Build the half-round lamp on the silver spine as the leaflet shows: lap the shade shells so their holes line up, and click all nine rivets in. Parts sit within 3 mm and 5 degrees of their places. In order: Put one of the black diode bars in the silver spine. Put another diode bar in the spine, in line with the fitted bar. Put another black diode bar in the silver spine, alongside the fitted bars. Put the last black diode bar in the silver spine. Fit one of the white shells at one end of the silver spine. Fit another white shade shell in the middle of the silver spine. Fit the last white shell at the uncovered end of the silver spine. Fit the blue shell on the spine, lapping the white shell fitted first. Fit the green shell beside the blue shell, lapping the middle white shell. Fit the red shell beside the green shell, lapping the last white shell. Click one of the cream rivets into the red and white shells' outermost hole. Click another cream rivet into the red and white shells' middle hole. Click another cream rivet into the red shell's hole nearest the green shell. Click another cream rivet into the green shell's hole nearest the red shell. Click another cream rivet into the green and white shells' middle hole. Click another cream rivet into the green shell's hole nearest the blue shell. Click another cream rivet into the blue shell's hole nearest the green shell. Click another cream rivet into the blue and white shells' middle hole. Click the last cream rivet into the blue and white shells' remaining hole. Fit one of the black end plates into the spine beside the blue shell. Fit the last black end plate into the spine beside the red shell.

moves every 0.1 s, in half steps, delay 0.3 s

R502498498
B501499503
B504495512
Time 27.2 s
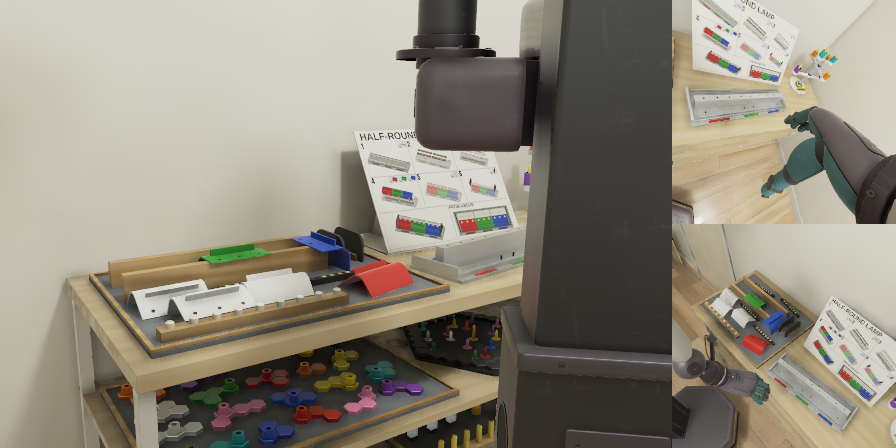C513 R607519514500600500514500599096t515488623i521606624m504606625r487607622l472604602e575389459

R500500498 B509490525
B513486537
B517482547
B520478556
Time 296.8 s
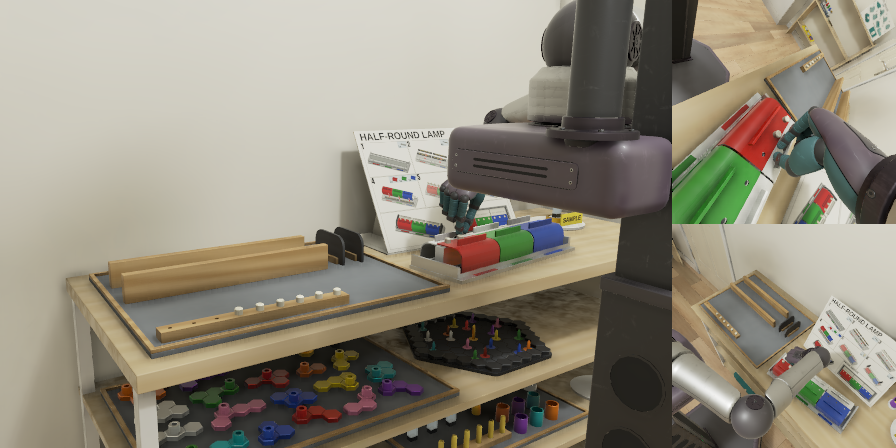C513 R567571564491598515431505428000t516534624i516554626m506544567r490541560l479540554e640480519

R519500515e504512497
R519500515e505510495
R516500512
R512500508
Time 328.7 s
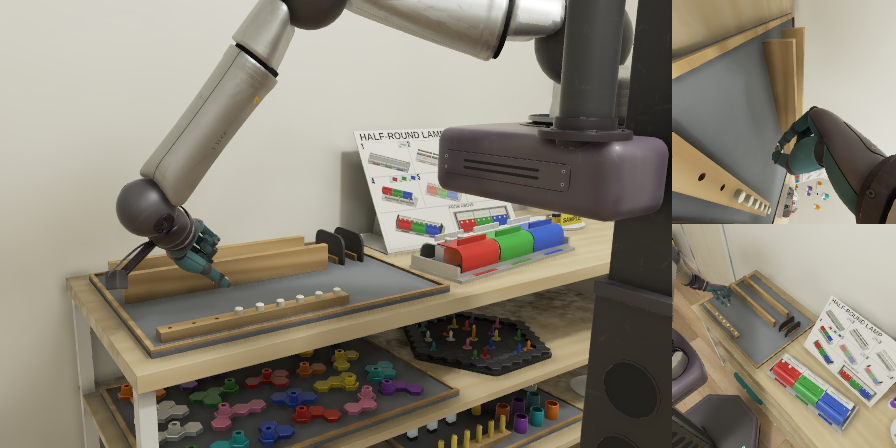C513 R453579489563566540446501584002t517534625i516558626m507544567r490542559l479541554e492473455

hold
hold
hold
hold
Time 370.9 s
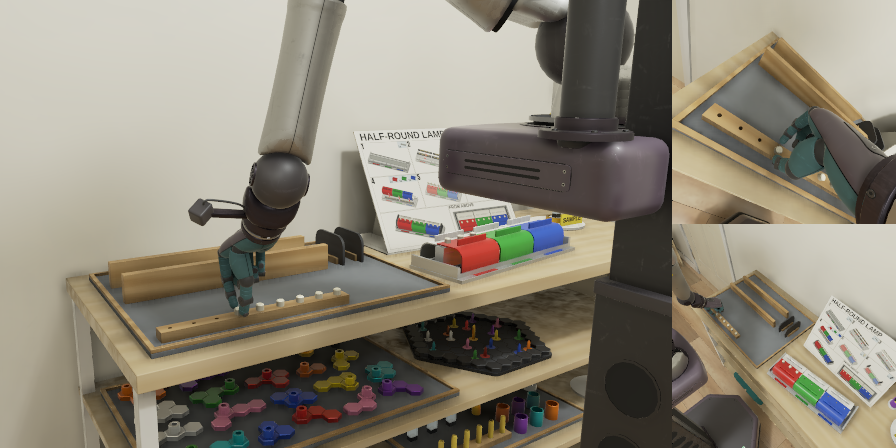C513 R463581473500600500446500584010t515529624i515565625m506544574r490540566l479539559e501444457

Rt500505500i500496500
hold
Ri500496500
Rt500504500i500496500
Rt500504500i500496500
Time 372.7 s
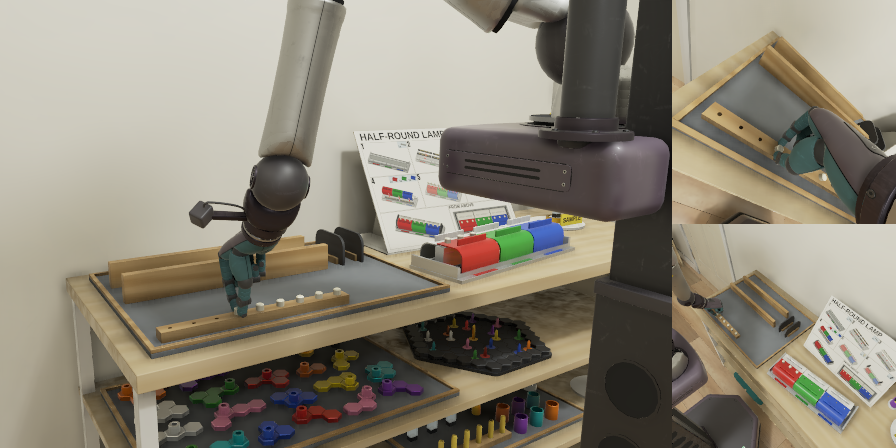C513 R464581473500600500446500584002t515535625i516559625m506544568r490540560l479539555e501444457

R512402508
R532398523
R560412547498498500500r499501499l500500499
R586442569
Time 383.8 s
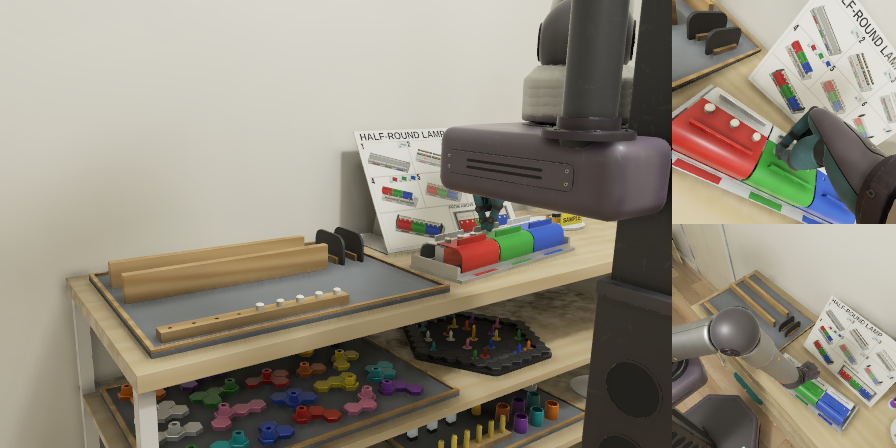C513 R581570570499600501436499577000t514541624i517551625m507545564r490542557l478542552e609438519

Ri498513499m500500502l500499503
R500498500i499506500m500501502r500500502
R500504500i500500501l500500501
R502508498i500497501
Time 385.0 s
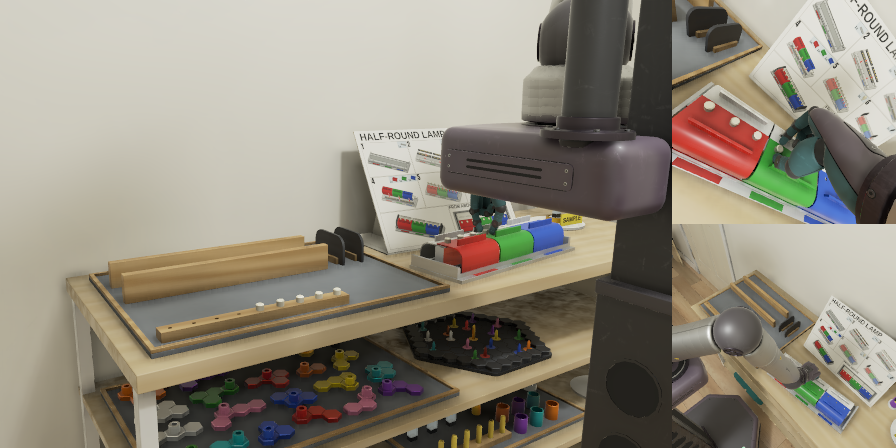C513 R582572571500600500436500577007t515531624i515563625m507544574r490540566l479539560e608438519

Rt500504500i501496500
Rt500504500i499500500
Rt500501499i500498499
Rt500503499i500496499m500500498r500500498l500500498
Ri501495499m500500497r500500497
R500498498t500504499m500500497l501500497
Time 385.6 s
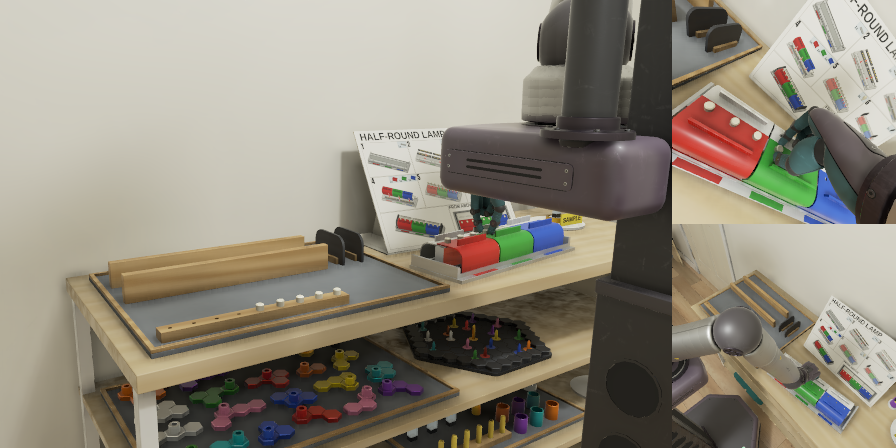C513 R581572570500600500436500577003t515534624i516560625m507544574r490541566l479539559e608438519

R500496498m500500497r500500497
Rm500500497l500501498
R499494496r500501498
hold
R500496498
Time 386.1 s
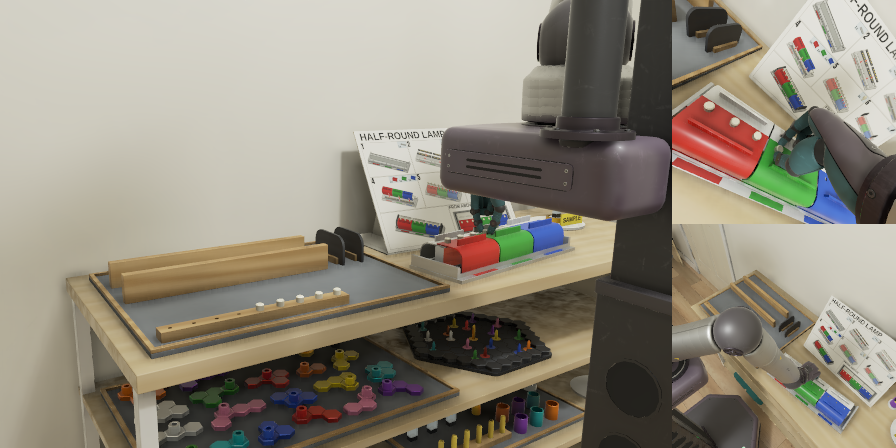C513 R581572571500600500436500577002t515534624i516559625m507544570r490540562l479539556e608438519

hold
hold
Rt500503500l500500499
Rt500501500i500499500l500500499
R500500498t500499500i500501500l500500501
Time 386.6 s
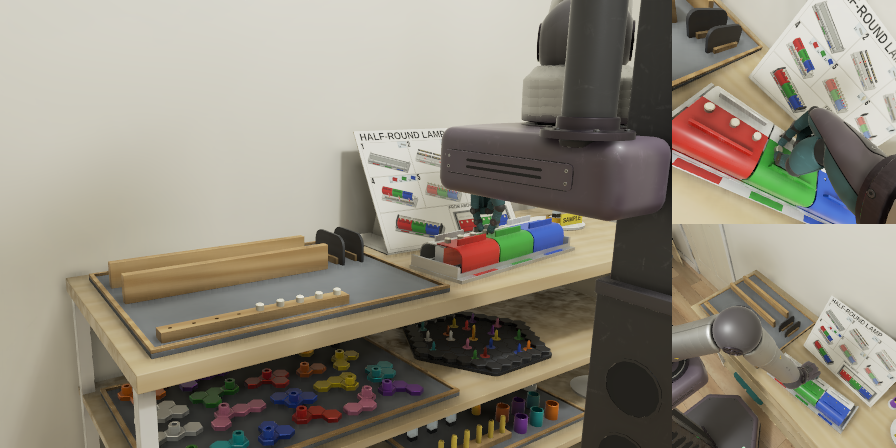C513 R581571571500600500436500577002t515535624i516559626m507544569r490541561l478540555e608438519

Rt500497500i500504500l500500501
Rt500495500i499505500
hold
Rm500500502r500500502l500500501
Rm500499503l501499502
Rm500499503l501499503
Rm500500502r500500502l500500501
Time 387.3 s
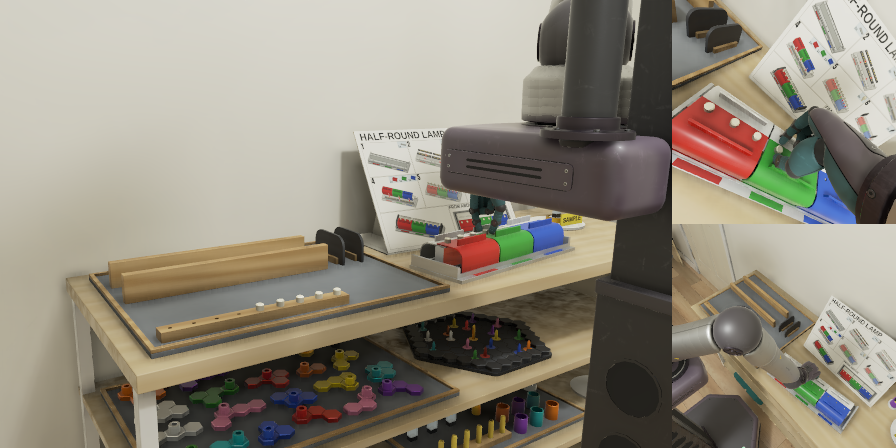C513 R581571571500600500436500577009t514530624i515564626m507544569r490541561l478540556e608438519

Rl500500501
Rr500499501
Rr500499501
R502496498
R499490496
R499472496
R492456489m499500501
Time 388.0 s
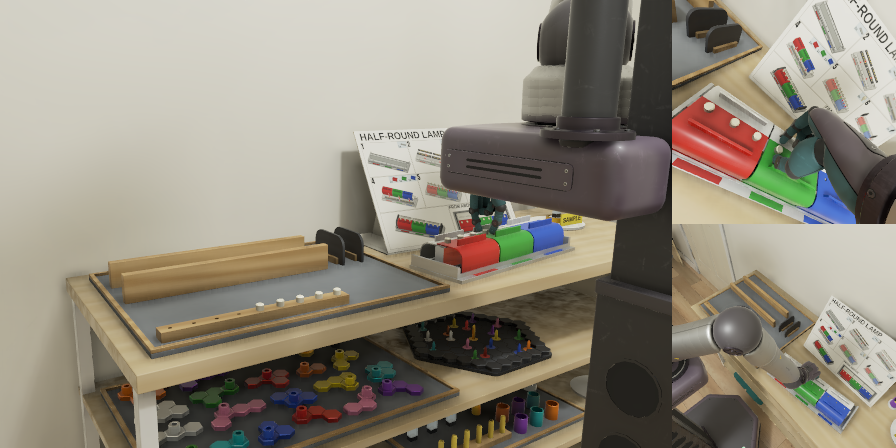C513 R581571571500600500436500577010t515530624i515565626m507544572r491540565l478539559e608438519

R462458468
R429472441500502500500r500500501l500500501
R403488417m500500501
R391496405500504500500
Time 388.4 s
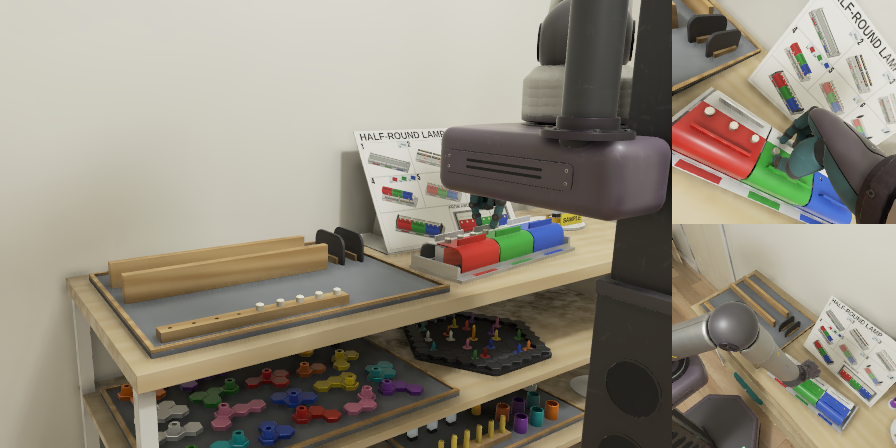C513 R580566569500600500436500577010t515529624i515565626m506544573r491540565l478539559e607433517

R388498401
R388498401
R388498401500504498500
R388500401500506498500
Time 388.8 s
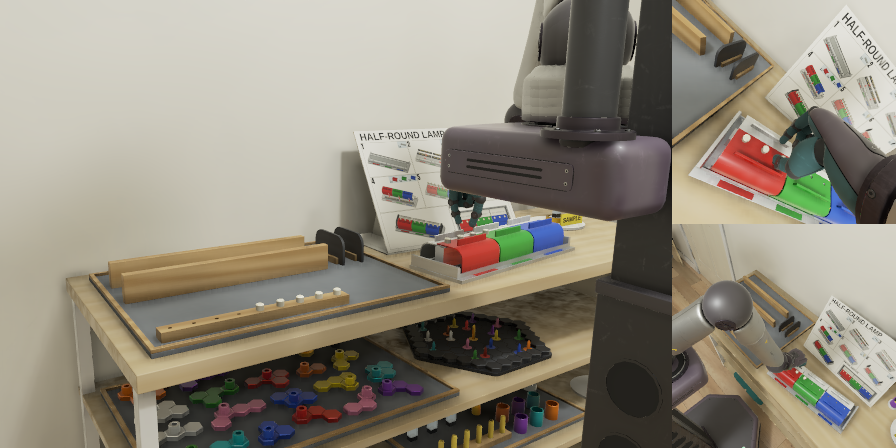C513 R563565556499600500437500578010t515529624i515565626m506544574r491540566l478539560e593428517

R388500401
R390500401502506500500
R390498401
R390498401500504500500
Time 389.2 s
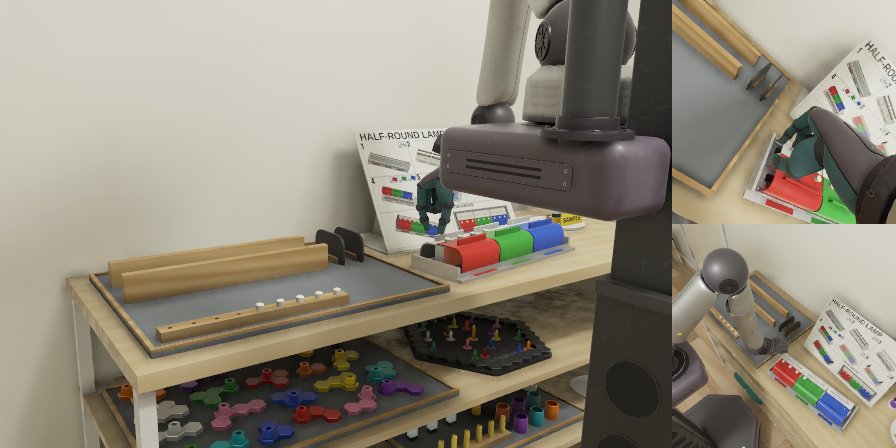C513 R547565542500600500439500579010t515529624i515565626m506544574r491540566l478539560e576426516

R388500401500504500500
R386500401500504500500
R388500399500504500500
R388500401500504500500
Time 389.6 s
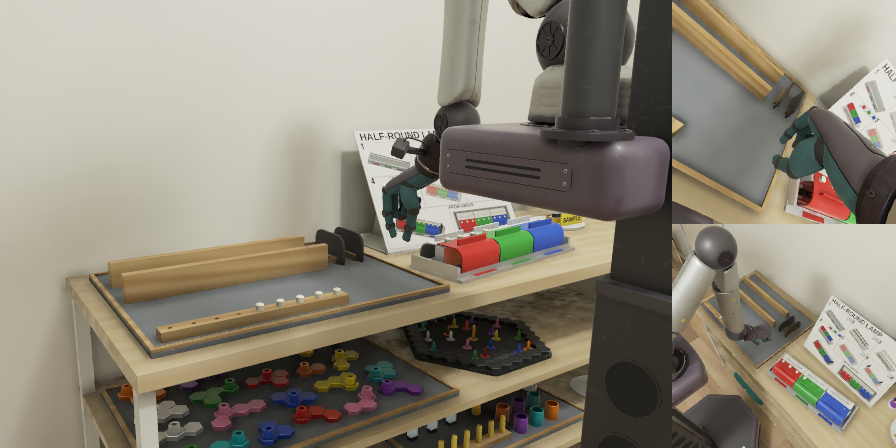C513 R528565526500600500441500581010t515529624i515565626m506544574r491540566l478539560e554426511

R388498401500504500500
R386498401500504500500
R386498399
R386498399500504500500
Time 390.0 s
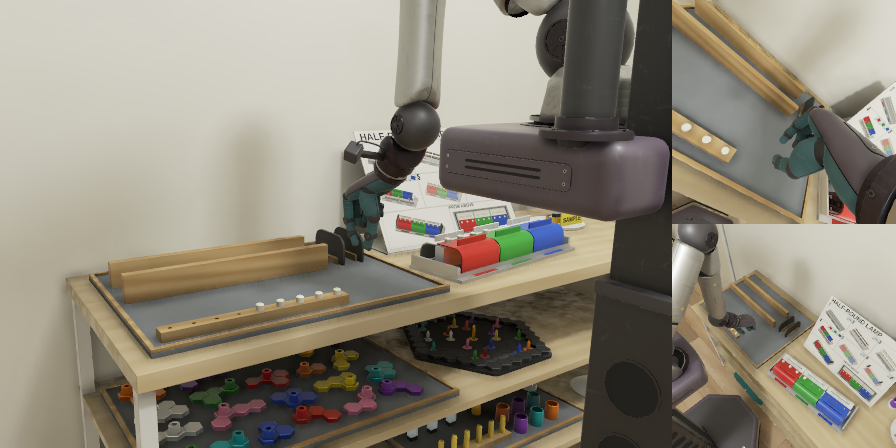C513 R507565509500600501443500582010t515529624i515565626m506544574r491540566l478539560e531426496

R388500399498504500500
R390502401498504500500
R398520408498504500500
R412538419
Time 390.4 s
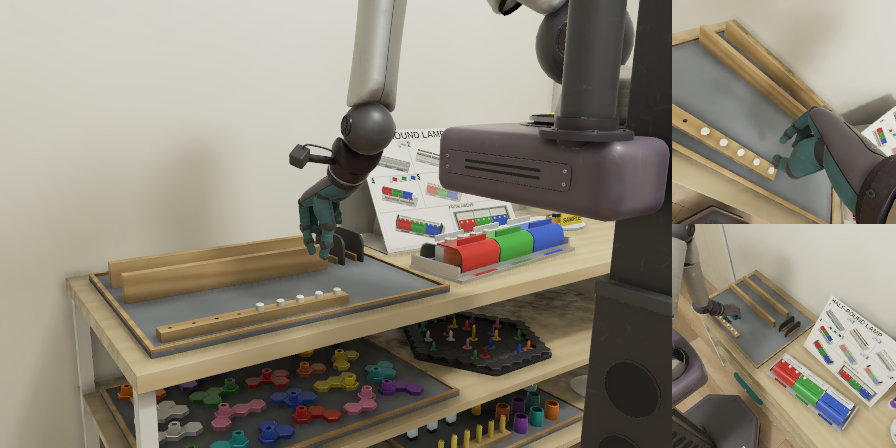C513 R491565495500600501444500583010t515529624i515565626m506544574r491540566l478539560e521426483

R438558443
R464566465
R485550484
R495528495
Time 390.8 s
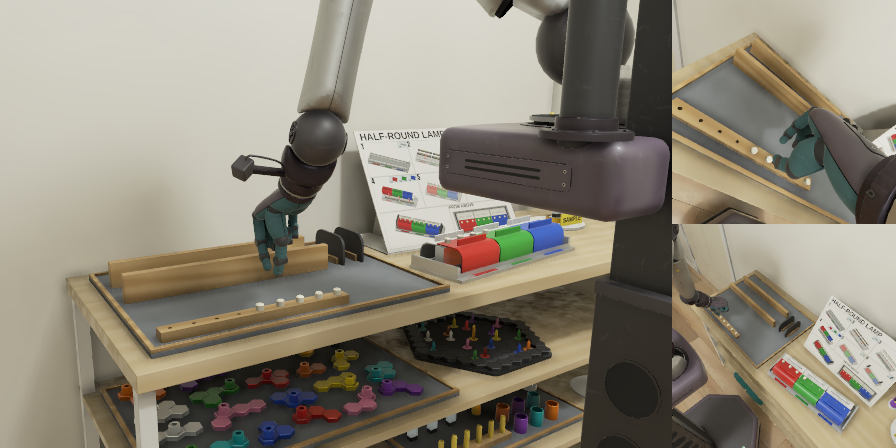C513 R474569481500600500446500584010t515529624i515565626m506544574r491540566l478539560e512430470

hold
hold
hold
hold
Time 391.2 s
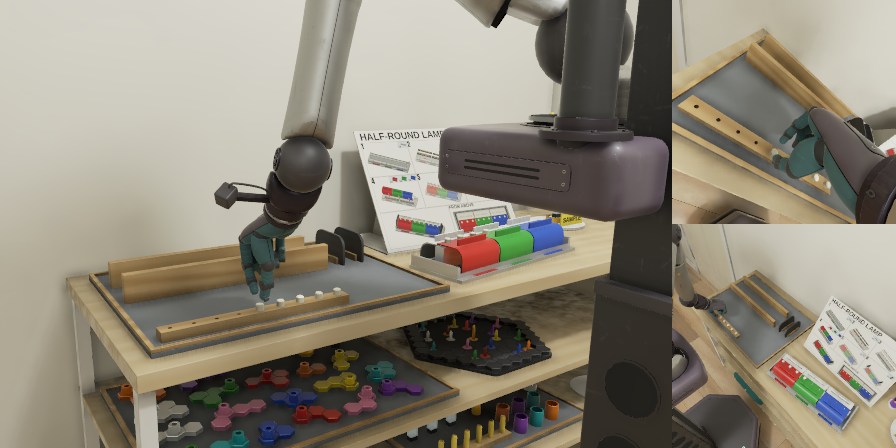C513 R471576478500600500446500584010t515529624i515565626m506544574r491540566l478539560e506439468

hold
R504498499
R506498501
hold
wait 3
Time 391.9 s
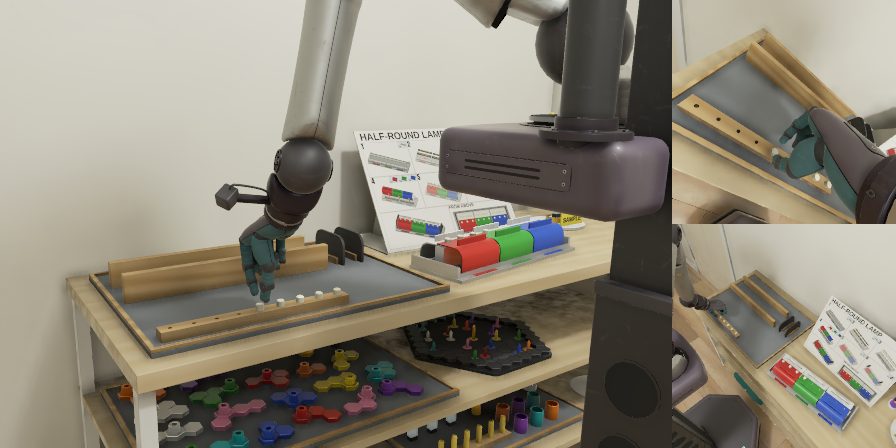C513 R471577478500600500446500584010t515529624i515565626m506544574r491540566l478539560e506439468

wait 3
R502508500
R502518500
R502526500
R502526498
R502518498
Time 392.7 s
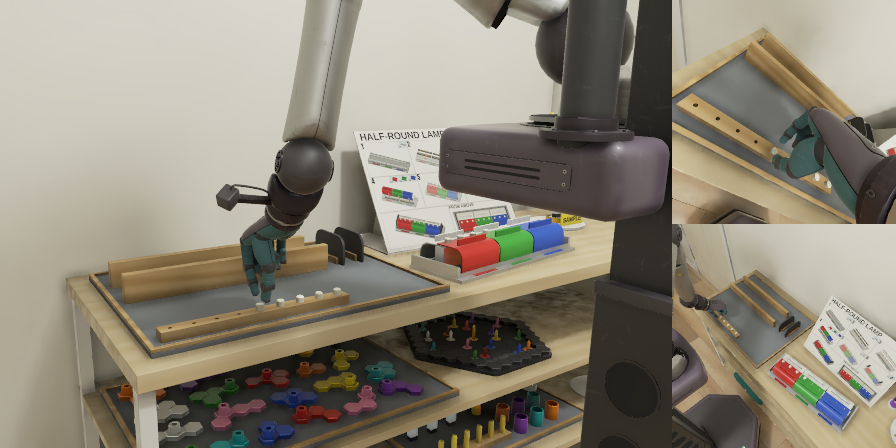C513 R471578478500600500446500584010t515529624i515565626m506544574r491540566l478539560e505440469

hold
R502502500
hold
hold
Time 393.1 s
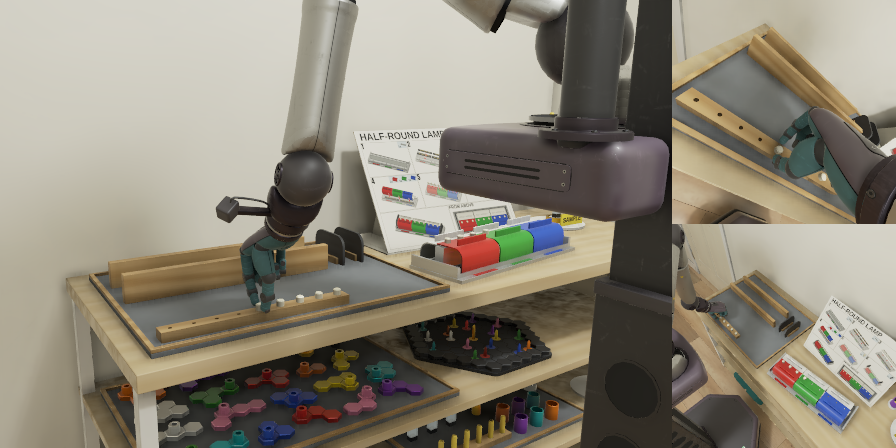C513 R471581478500600500446500584010t515529624i515565626m506544574r491540566l478539560e503444469

Rt501505500i501493500
hold
Ri501493500
Rt500504500i501493499
Rt500502499i500495498
Rt500507498i501492497m500500498r500500498l501500498
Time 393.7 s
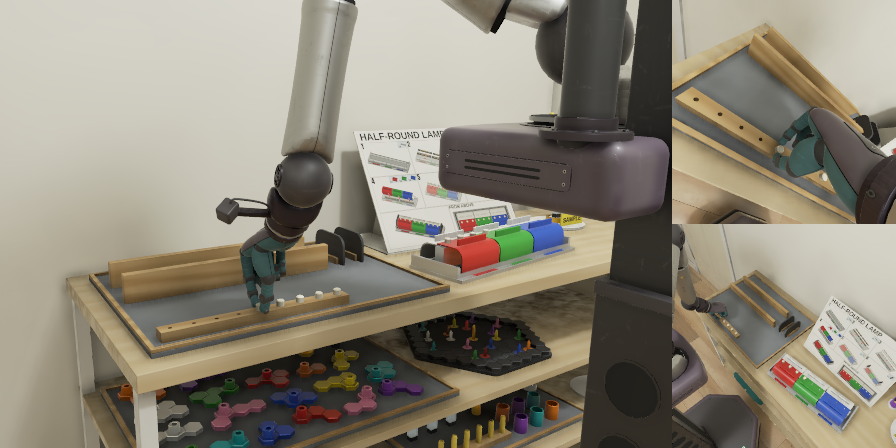C513 R471581478500600500446500584004t515533624i516560626m506544574r491540566l478539560e503444469

Rm500500497r500500497
Rt500508498i501491498l501500497
Rt501507498m500500497r500500497
Rm500500497r499500497l500500498
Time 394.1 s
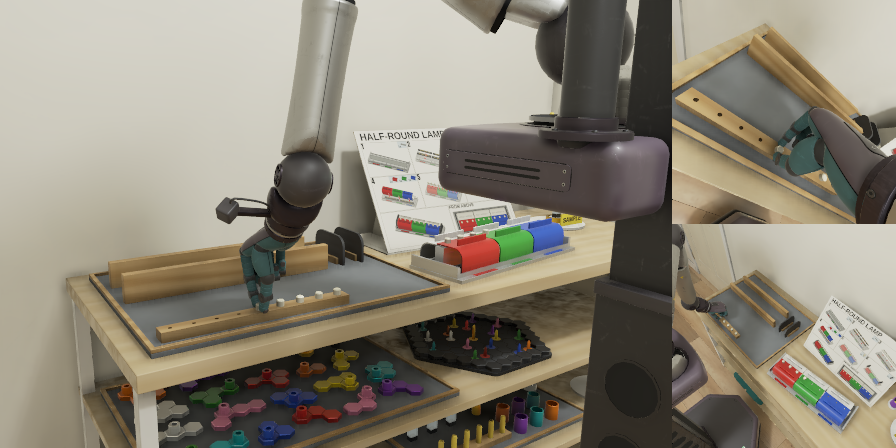C513 R471581478500600500446500584002t515534624i516558626m506544573r491540565l479539559e503444469

Ri502491497m500500497l500500498
Rm500500497r500500497l500500498
hold
R502486500i501491497m500500497r500501498l500501498
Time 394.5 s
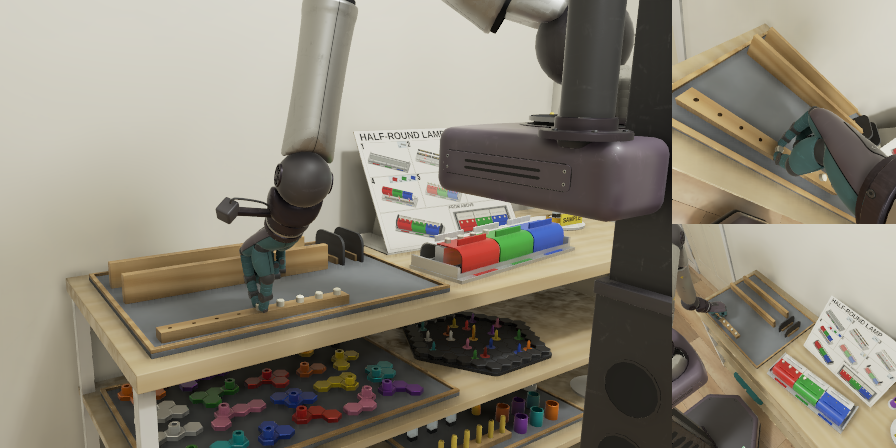C513 R471581478500600500446500584002t515534624i516558626m506544569r490540561l479539556e503444469

R502464500
R507432503
R513402508r500501499l500501499
R533396525
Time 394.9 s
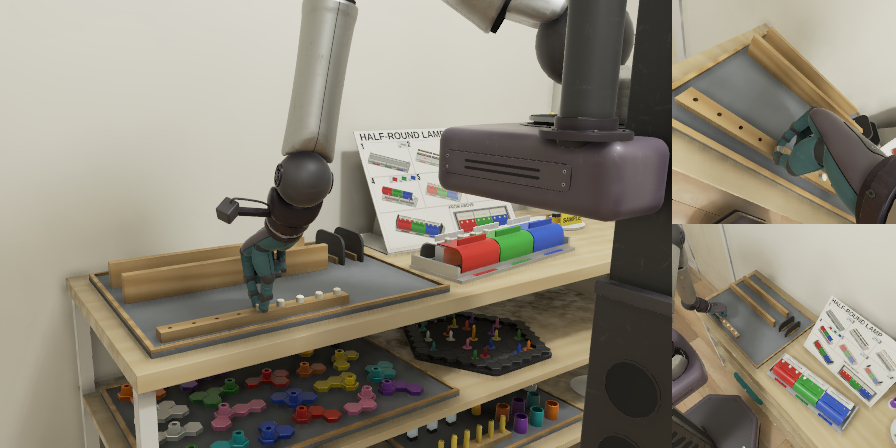C513 R471581478500600500446500584002t515534624i516558626m506544567r490540559l479540554e503443469

R559412549
R587442571500498500500
R603470584
R610488589500496500500e555478578
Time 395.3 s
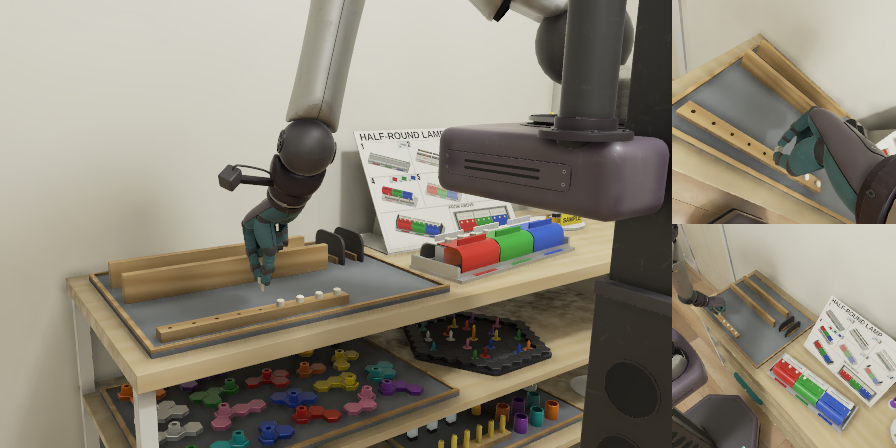C513 R474566480500600500446500584002t515534624i516557626m506544565r490542558l478541552e514428469

R612496591e555488588
R614498591500496500500e562492593
R614498591e568494594
R614498591500496500500e578496592
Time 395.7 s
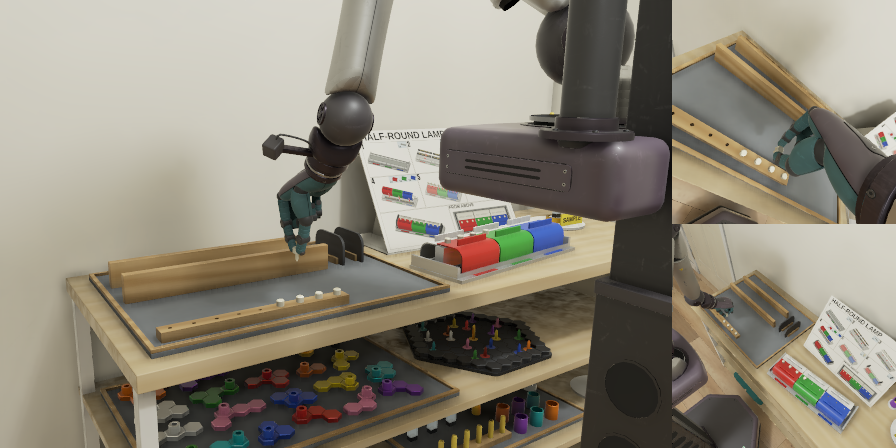C513 R489561494500600500444500583002t515534624i516557626m506544565r490542558l478541552e524423480

R614498591e588498589
R614500591
R614500591500496500500
R614500591
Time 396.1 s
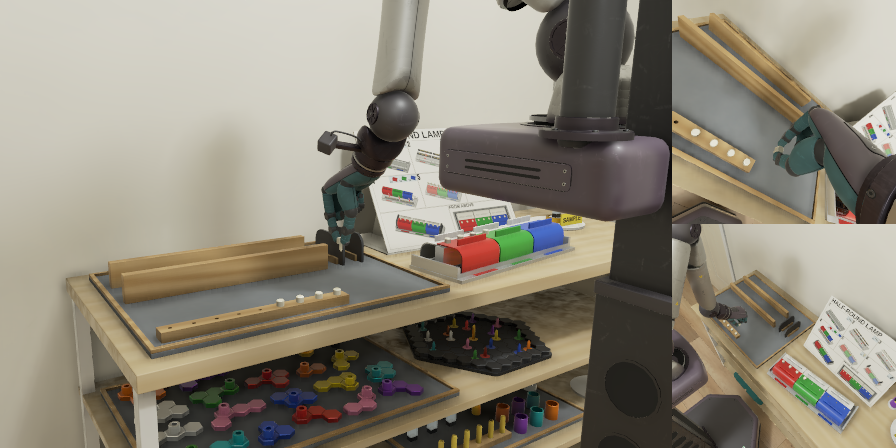C513 R507561509500600500443500582002t515534624i516557626m506544565r490542558l478541552e535422495

R615498592500496500500
R615498592
R615498592500496500500
R615498592
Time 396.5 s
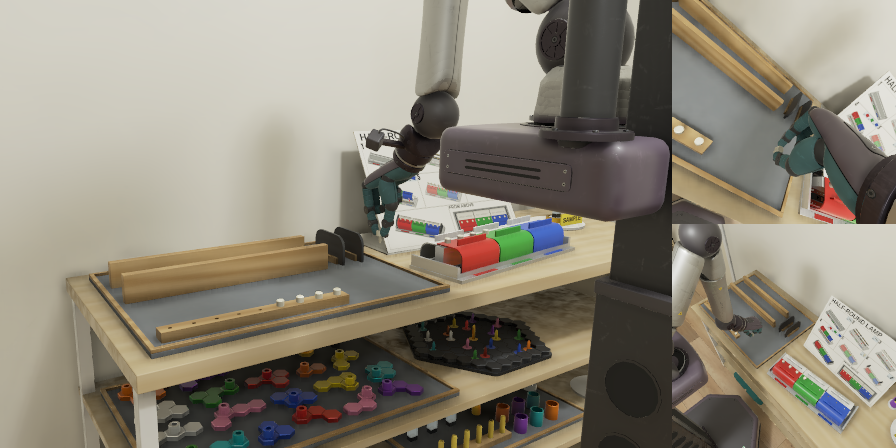C513 R525561524500600500442500581002t515534624i516557626m506544565r490542558l478541552e553422507

R615500592500496500500
R614500591500496500500
R614500591
R614498591502496500500
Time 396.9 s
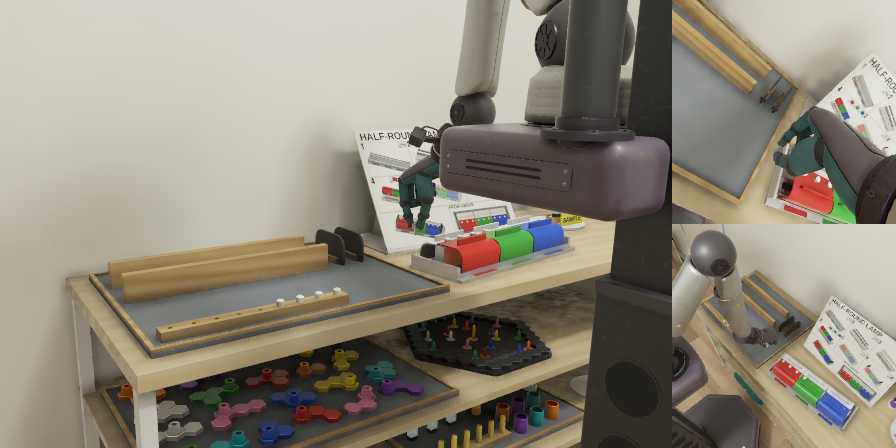C513 R541561537500600500440500580002t515534624i516557626m506544565r490542558l478541552e568422512

R615498592
R608498588500496500500
R598498579e654548476
R591496572502498500500e603538483
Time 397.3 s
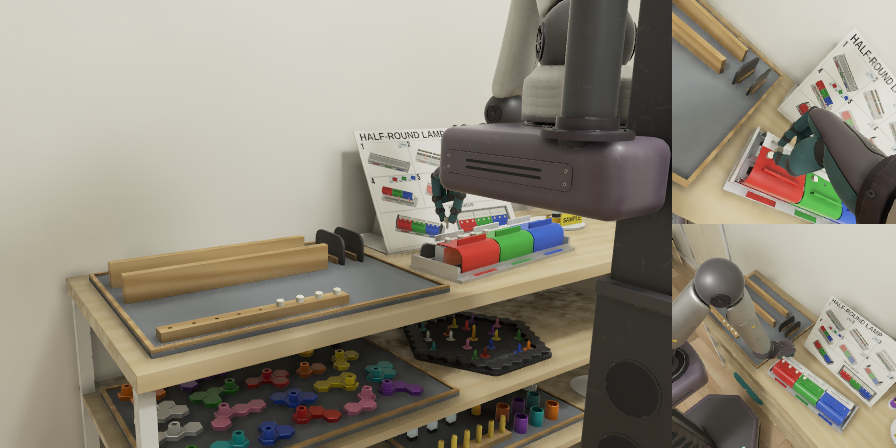C513 R561561554500600500438500579002t515534624i516557626m506544565r490542558l478541552e596425513

R589500570e533522501
R589504570e485516521
R577514560500498498500e474518529
R553520540
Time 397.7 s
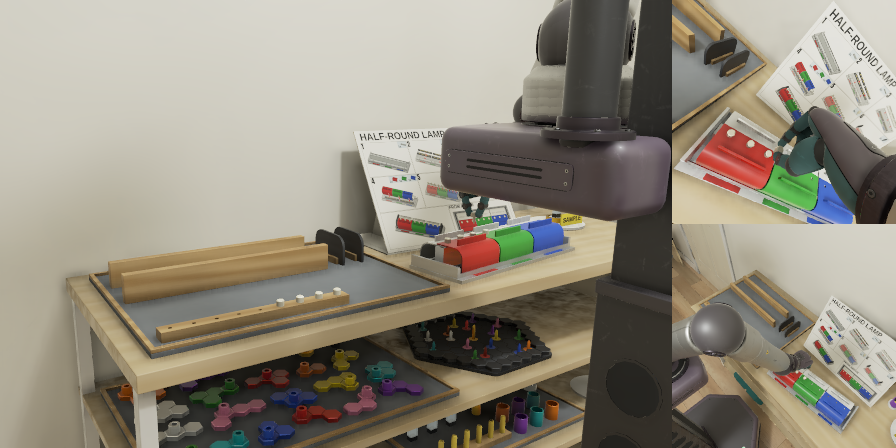C513 R577561567499600500437500578002t515534624i516557626m506544565r490542558l478541552e615432511

R532526521500498500500
R516528510
R509522505
R504514501
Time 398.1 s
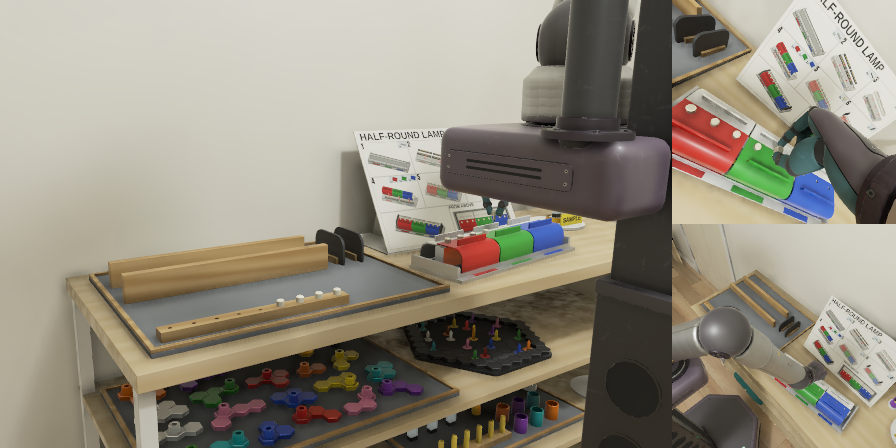C513 R588563576500600500437500577002t515534624i516557626m506544565r490542558l478541552e612435515

hold
hold
hold
hold
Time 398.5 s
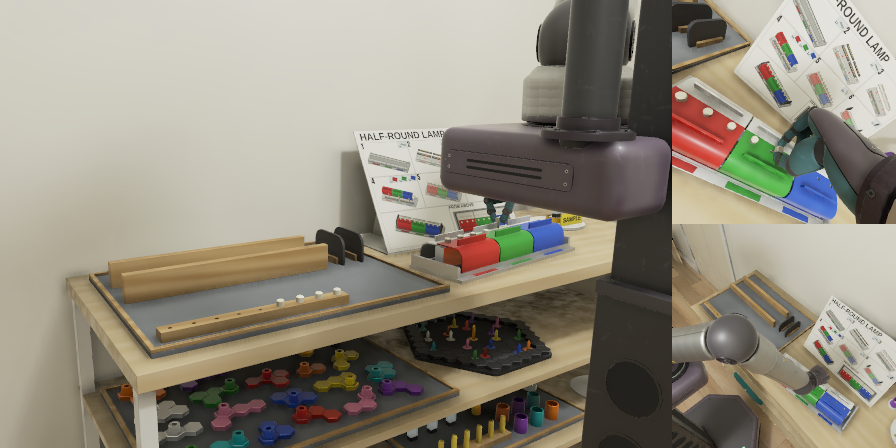C513 R589567577500600500436500577002t515534624i516557626m506544565r490542558l478541552e613438517

hold
hold
R497498494
hold
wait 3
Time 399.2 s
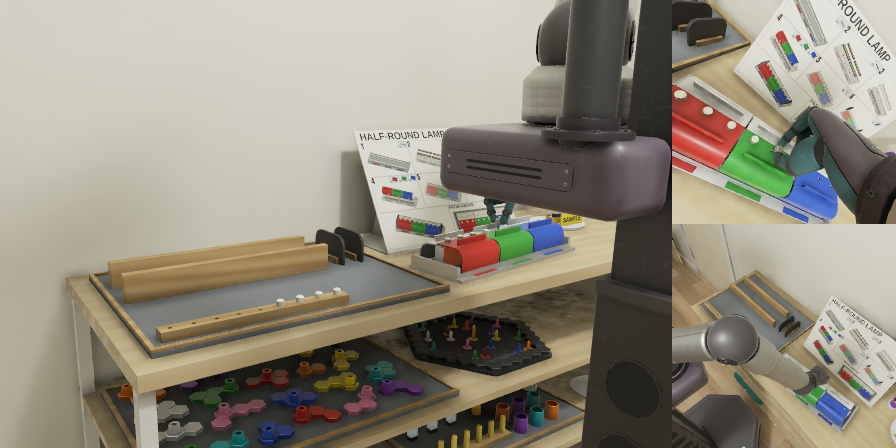C513 R589567577500600500436500577002t515534624i516557626m506544565r490542558l478541552e614438516

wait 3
R500504498500500502500
R498508500501500504500
R498512500
R500514500
R500514498
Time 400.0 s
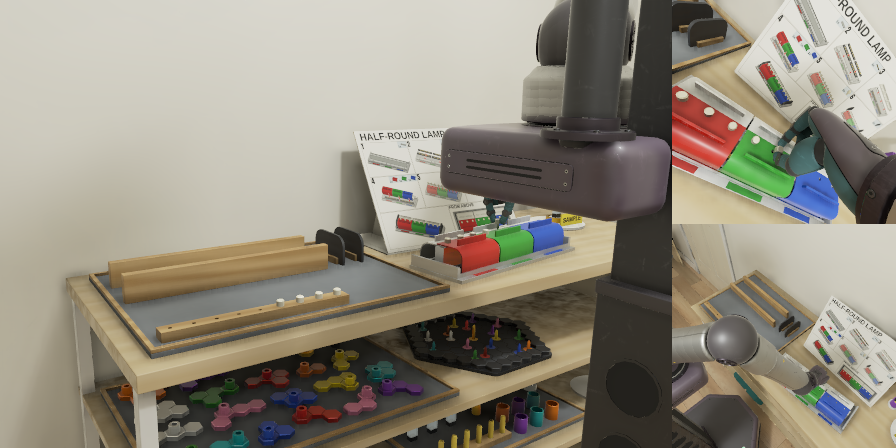C513 R589568577499600500436499577002t515534624i516557626m506544565r490542558l478541552e614439517

R500514498
R500510498
hold
hold
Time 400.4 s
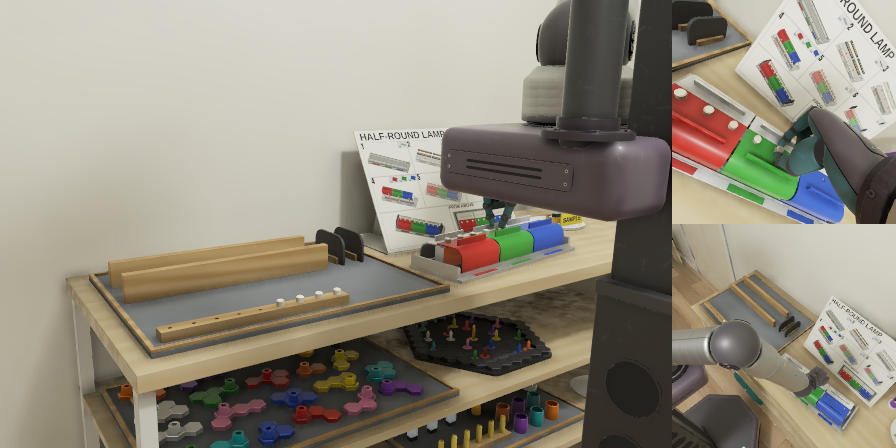C513 R589570577498600500436499577002t515534624i516557626m506544565r490542558l478541552e615441517

hold
hold
Rt500504499i501496499
Rt499500500i500499500
R499500496t500498500i500502500
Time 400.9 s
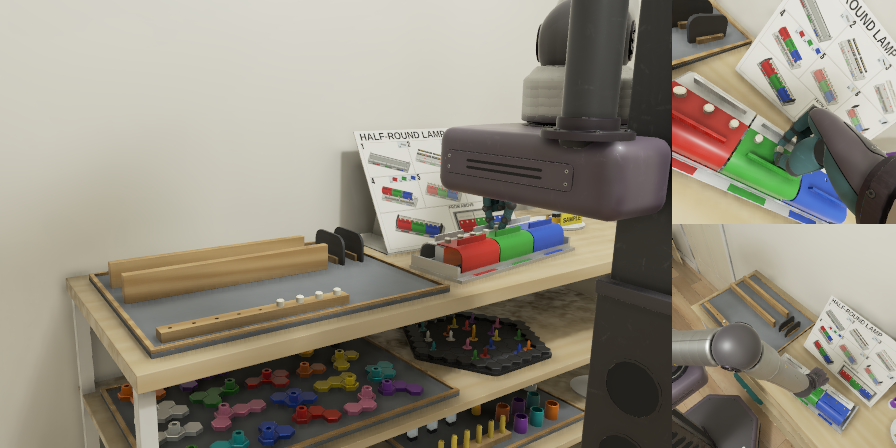C513 R589571577498600500436499577002t515534624i516557626m506544565r490542558l478541552e616442518

Rt500496500i499504500
hold
Ri499504500m500500501
Rt500501500m500499504r500498503l500500502
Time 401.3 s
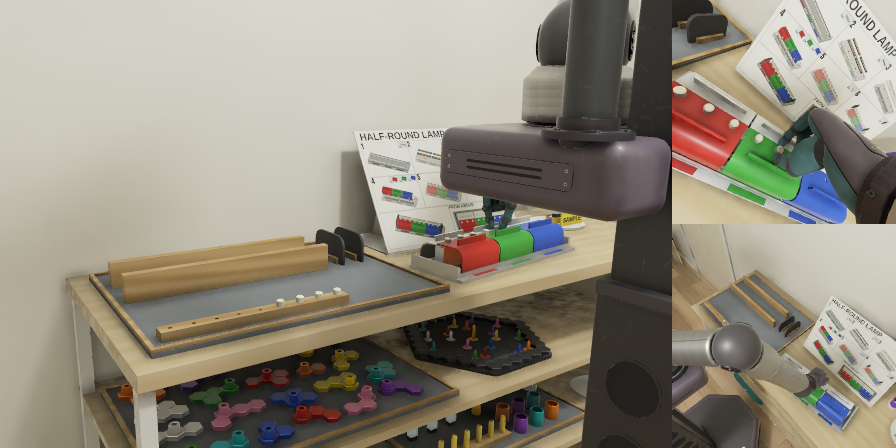C513 R589571577498600500436499577005t515532624i516559626m506544565r490542558l478541552e616442518

Ri500501499m500499505r500497504l501498505
Rt500501500m500500504r500499506
Rm500501504l500500503
R500496498m500501503r500501503l500500502
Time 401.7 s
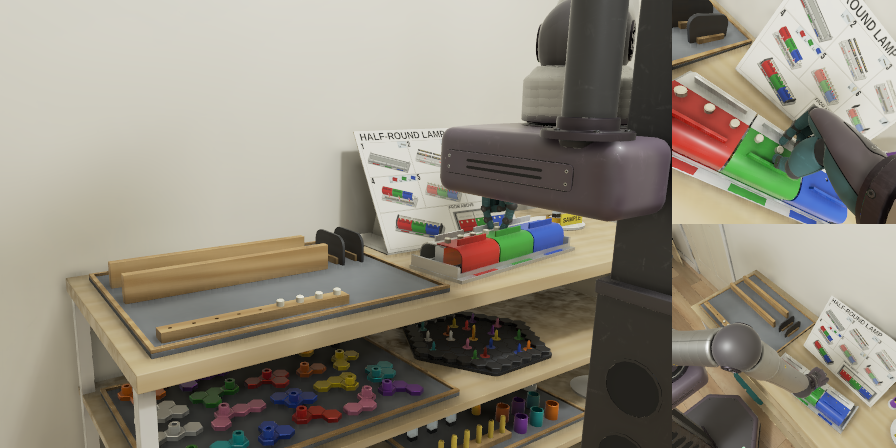C513 R589571577498600500436499577007t515531624i515563626m506543569r490540560l478541554e616442518

Rr500500502l500500502
R502492498m500500502r500500502
R502490498500500498500
R502486498
